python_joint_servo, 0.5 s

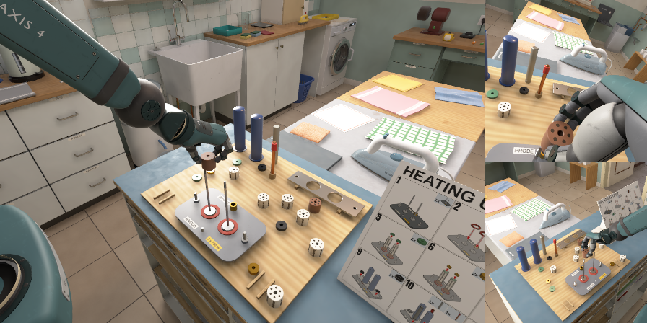R joints 0 2 140 -3 31, 495 34 226, 14 31 -94, 91 -40 0, 26, tips 15 25 124, 25 66 126, 6 66 125. Torso joints 709. Base. Camera 204 -392 592, 55 58 -60, 72 -69 -2
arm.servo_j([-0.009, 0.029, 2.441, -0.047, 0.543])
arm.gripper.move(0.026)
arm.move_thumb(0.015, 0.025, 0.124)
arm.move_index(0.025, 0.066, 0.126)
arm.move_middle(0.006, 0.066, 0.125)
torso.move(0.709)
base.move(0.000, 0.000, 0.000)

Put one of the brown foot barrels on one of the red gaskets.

arm.servo_j([-0.041, 0.035, 2.452, -0.065, 0.540])
arm.gripper.move(0.012)
arm.move_thumb(0.017, 0.039, 0.121)
arm.move_index(0.023, 0.058, 0.124)
arm.move_middle(0.007, 0.062, 0.124)
